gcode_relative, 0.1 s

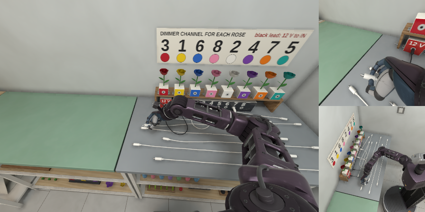R 475 -124 75, -16 69 -71, 92 -17 -36, 1, tips 13 29 89, 18 48 91, 5 38 53, -9 36 47, -18 35 43. Base. Camera 127 -35 542, 67 -29 -68, -39 -92 0

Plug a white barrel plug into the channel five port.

G91 G1 X-16.6 Y-11.0 Z4.8 A-0.1 B2.0 C-1.0 S0.0
